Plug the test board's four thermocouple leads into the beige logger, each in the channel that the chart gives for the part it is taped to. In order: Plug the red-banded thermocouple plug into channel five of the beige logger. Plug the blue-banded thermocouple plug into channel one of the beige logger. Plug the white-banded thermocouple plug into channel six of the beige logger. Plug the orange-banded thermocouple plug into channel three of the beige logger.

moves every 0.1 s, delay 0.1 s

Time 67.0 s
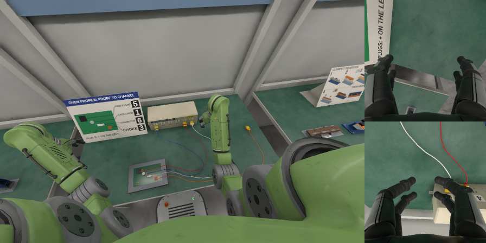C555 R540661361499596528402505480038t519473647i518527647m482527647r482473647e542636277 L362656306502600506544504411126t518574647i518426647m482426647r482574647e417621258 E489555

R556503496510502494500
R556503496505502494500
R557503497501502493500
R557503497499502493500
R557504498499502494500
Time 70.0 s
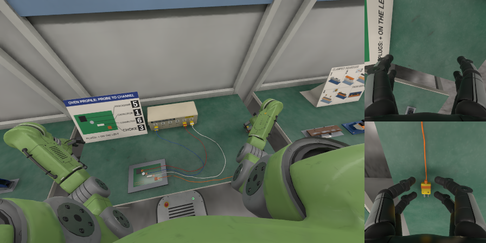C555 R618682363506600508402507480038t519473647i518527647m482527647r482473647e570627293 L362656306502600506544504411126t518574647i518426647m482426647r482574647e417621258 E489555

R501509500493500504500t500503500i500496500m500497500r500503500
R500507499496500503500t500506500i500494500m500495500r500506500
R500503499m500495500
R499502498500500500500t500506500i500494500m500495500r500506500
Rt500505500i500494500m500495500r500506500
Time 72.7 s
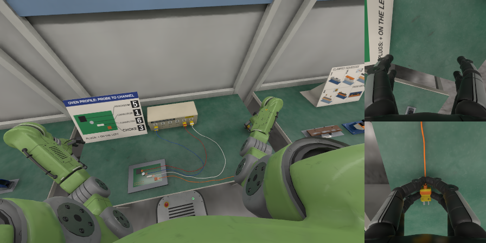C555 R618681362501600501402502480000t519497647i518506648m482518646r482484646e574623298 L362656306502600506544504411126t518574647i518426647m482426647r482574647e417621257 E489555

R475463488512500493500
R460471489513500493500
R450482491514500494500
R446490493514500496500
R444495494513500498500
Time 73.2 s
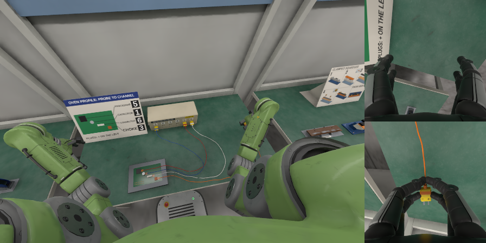C555 R601666359514596524403519483000t519497647i518506648m482518646r482484646e560633282 L362656306502600506544504411126t518574647i518426647m482426647r482574647e418621258 E489555

R445497494512500500500
R446498494508499503500
R446499495503499505500
R446499496501499506500
R446499495500499507500
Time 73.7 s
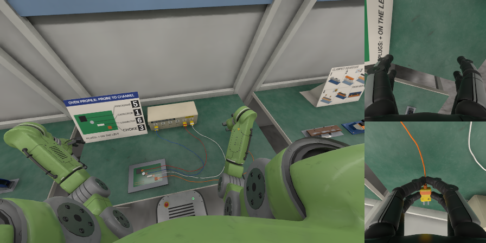C555 R572665357512592538403519485000t519497647i518506648m482518646r482484646e547640266 L362656306502600506544504411126t518574647i518426647m482426647r482574647e418621258 E489555

R446499495500499507500
R446499495500499507500
R446500495500499507500
R446500495499499508500
R446500495499499508500
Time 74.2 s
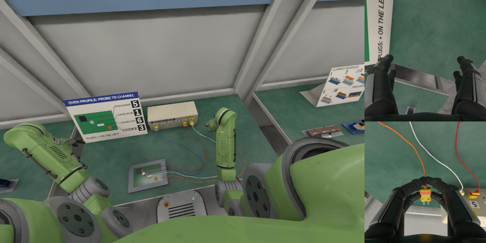C555 R544664354502592538402509484000t519497647i518506648m482518646r482484646e544640261 L362656306502600506544504411126t518574647i518426647m482426647r482574647e418621258 E489555

R446501495498498507500
R446501496494498506500
R446500497489499505500
R445500497486500503500
R445501497485500500500
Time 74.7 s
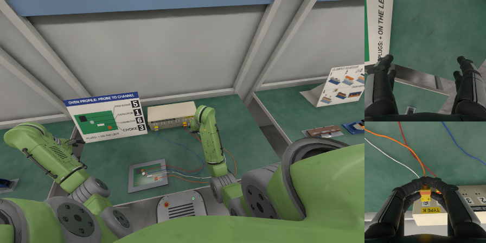C555 R515665352493596528402497483000t519497647i518506648m482518646r482484646e540639267 L362656306502600506544504411126t518574647i518426647m482426647r482574647e418621258 E489555

R445502497485500498500
R446503497485500497500
R449506497486500496500
R455511498487500496500
R468517501492500497500t499530479
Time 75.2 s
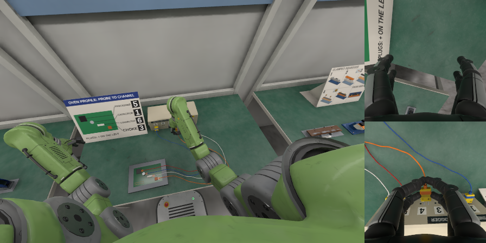C555 R487668350499600502401499484000t519497647i518506648m482518646r482484646e526631284 L362656306502600506544504411126t518574647i518426647m482426647r482574647e418621258 E489555

R482521504
R492516508
R498509509t500530479
R501503507
hold
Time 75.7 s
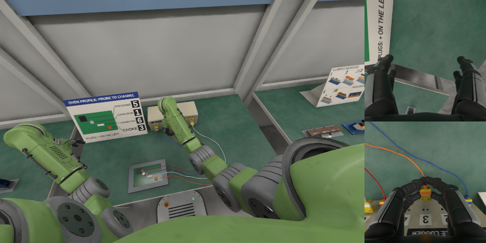C555 R479676353501600496401501484000t519497646i518506648m482518646r482484646e519629291 L362656306502600506544504411126t518574647i518426647m482426647r482574647e418621257 E489555

R501499500
hold
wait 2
R502499499
R503499499
hold
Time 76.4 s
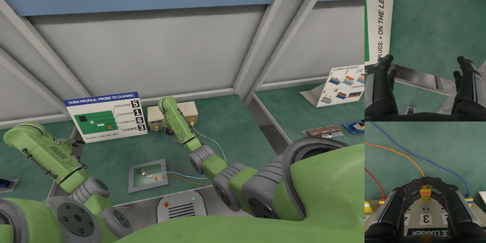C555 R480676354501600497401500484000t519497646i518506648m482518646r482484646e520629292 L362656306502600506544504411126t518574647i518426647m482426647r482574647e418621258 E489555

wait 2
R501499500
R501499502
R500499504
R500499505
R500499506
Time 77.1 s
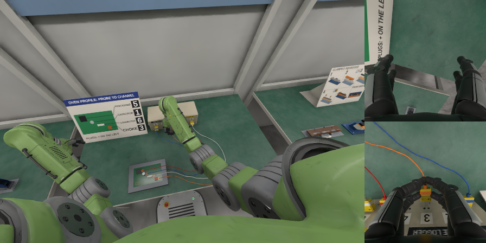C555 R480676355501600497401500484000t519497646i518506648m482518646r482484646e519629292 L362656306502600506544504411126t518574647i518426647m482426647r482574647e418621258 E489555

R501500505
R500499505
R500499505
R500499505
R500499505
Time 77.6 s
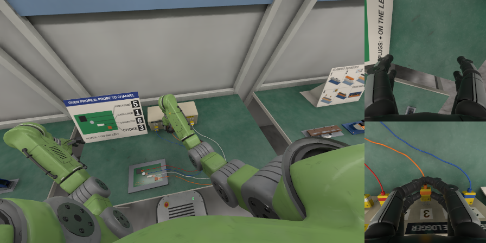C555 R479676358501600497401500484000t519497646i518506648m482518646r482484646e518627295 L362656306502600506544504411126t518574647i518426647m482426647r482574647e418621258 E489555

R500499505
R500499506
R500499507
R500499507501500501500
R500499507
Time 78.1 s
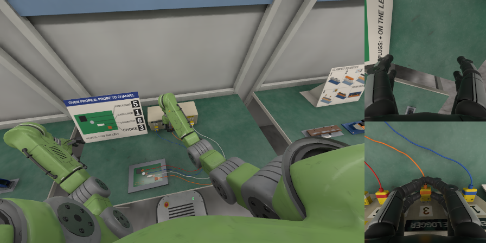C555 R478676361501600496401500484000t519497646i518506648m482518646r482484646e517626298 L362656306502600506544504411126t518574647i518426647m482426647r482574647e418621258 E489555

R500499507
hold
R501499503
R501499501
hold
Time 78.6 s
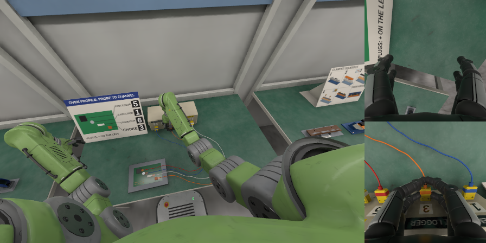C555 R478676362500600497401500484000t519497646i518506648m482518646r482484646e517625299 L362656306502600506544504411126t518574647i518426647m482426647r482574647e418621259 E489555

R501499501
hold
hold
R501499500t500529481i500457467m500459476r500541475
Rt500516489i500472481m500471486r500529485
Rt500494498i500499495m500491497r500508497
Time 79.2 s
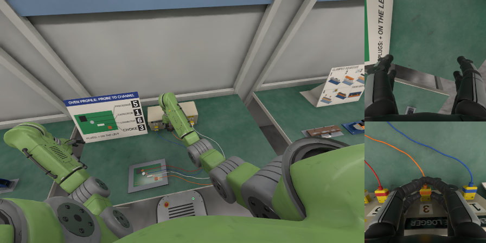C555 R478676361500600497401500484000t519497646i518506648m482518646r482484646e517626298 L362656306502600506544504411126t518574647i518426647m482426647r482574647e418621258 E489555

Rt500482500i500516499m500504500r500495500
Rt500483501i500517500m500505501r500494501
Rm500505500r500494500
R502500499
Rm500501500r500499500
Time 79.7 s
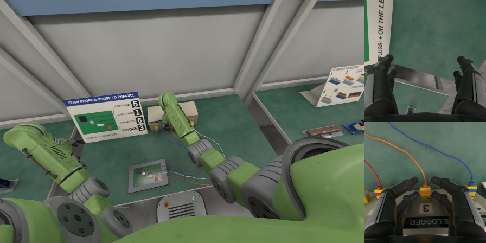C555 R478676361500600497401500484026t519478647i518521647m482522647r482477647e517625297 L362656306502600506544504411126t518574647i518426647m482426647r482574647e418621257 E489555

R502498498r500501500
R503490495m500499500
R505481492
R512474487505500503500
R521471483511500506500
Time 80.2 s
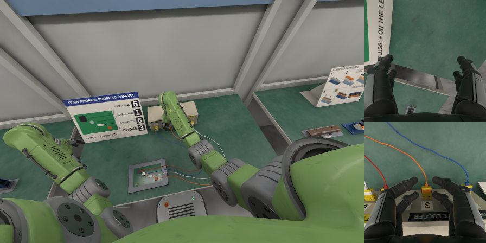C555 R480671359500600498401499484028t519478647i518522647m482523647r482478647e518626296 L362656306502600506544504411126t518574647i518426647m482426647r482574647e418621257 E489555

R532472481514500507500
R541474481514499506500
R546480483513500504500
R548484486514500503500
R550488489513500502500
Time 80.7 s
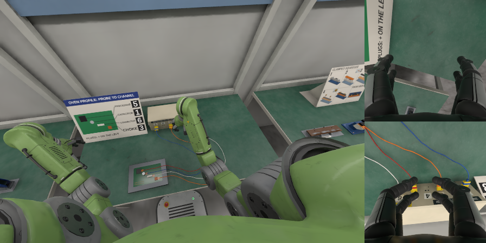C555 R498658352489597523402493482028t519478647i518522647m482523646r482478647e531634278 L362656306502600506544504411126t518574647i518426647m482426647r482574647e418621258 E489555

R550491490512500500500
R548493491508501497500
R544495492504501495500
R538496494501501495500
R531498496501501496500
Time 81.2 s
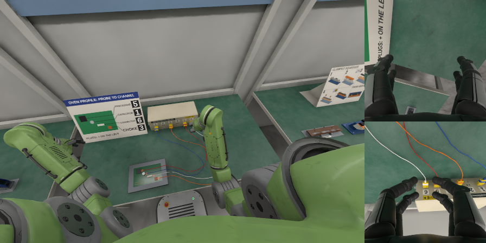C555 R521653347491592538402498482028t519478647i518522647m482523646r482478647e541639262 L362656306502600506544504411126t518574647i518426647m482426647r482574647e418621258 E489555

R524499497501501497500
R517499498
R509499499500500498500
hold
R501500499
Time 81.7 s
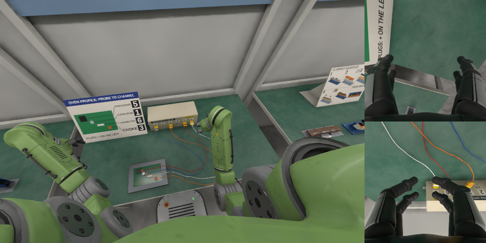C555 R530653347495592538402502482028t519478647i518522647m482523646r482478647e543639260 L362656306502600506544504411126t518574647i518426647m482426647r482574647e418621258 E489555

hold
hold
hold
hold
hold
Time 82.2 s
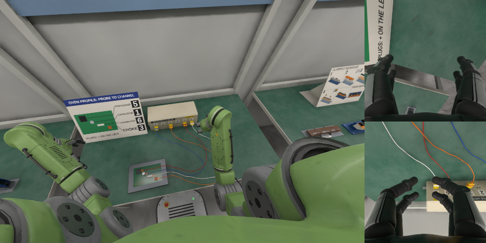C555 R531653347495592538402502482028t519478647i518522647m482523646r482478647e543639260 L362656306502600506544504411126t518574647i518426647m482426647r482574647e418621258 E489555

hold
hold
hold
hold
hold
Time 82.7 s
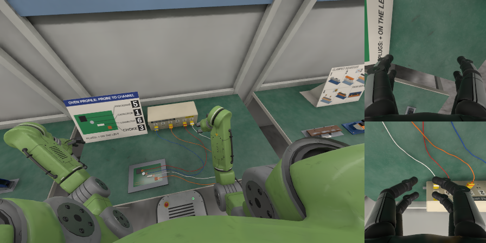C555 R531653347495592538402502482028t519478647i518522647m482523646r482478647e543639260 L362656306502600506544504411126t518574647i518426647m482426647r482574647e418621258 E489555

done
